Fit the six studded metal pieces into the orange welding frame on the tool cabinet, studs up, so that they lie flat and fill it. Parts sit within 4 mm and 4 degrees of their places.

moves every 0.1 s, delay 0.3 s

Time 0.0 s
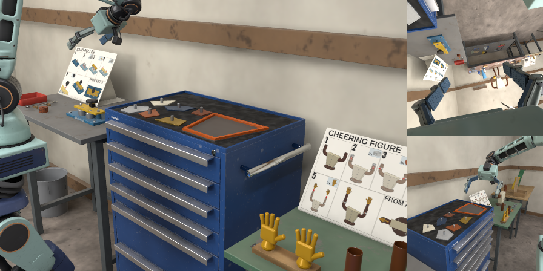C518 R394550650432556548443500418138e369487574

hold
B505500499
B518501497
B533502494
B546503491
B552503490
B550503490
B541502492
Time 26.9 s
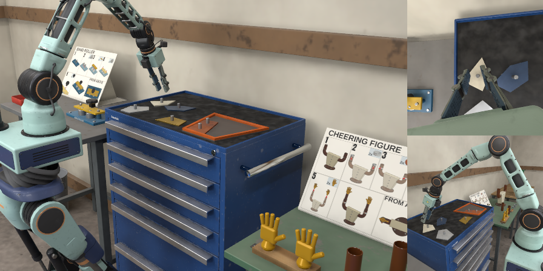C518 R453605723522590538587499450032e406500626

R500502501500499500500
R500502500
hold
hold
R501500500
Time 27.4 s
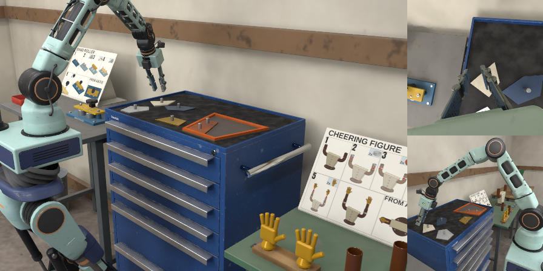C518 R450606729517590541593499463032e411503627

hold
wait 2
R502498492
R504496483
R505497477
R505500476500500501500
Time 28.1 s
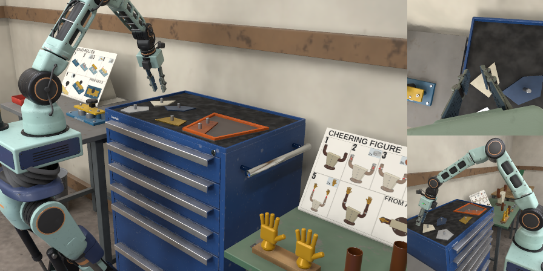C518 R450607728517590541593499463032e411502627

R504501482
R503501489
R501502495
R501502498
R500502499
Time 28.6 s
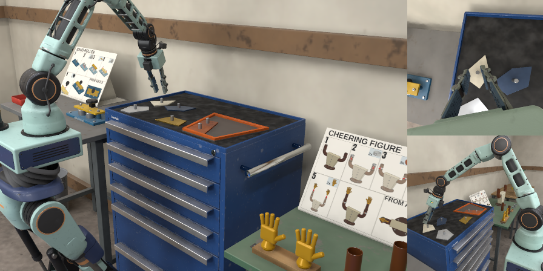C518 R453606718516590541593500463032e410499619

hold
R500501500
hold
hold
hold
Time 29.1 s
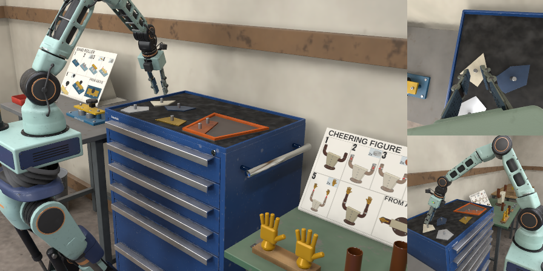C518 R453606717516590541593500463032e410499619

R500509502
R500518504
R501519504
R501515502500500499500
R500509502
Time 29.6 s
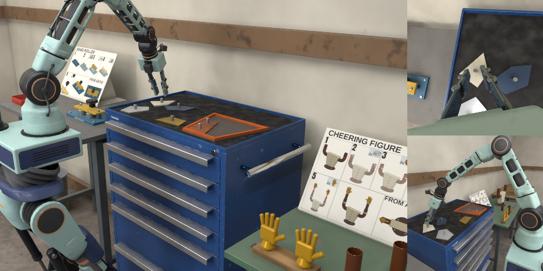C518 R453609717516590541593500463032e411500620

R500504501500500500468
R501502500
hold
R500501500
hold
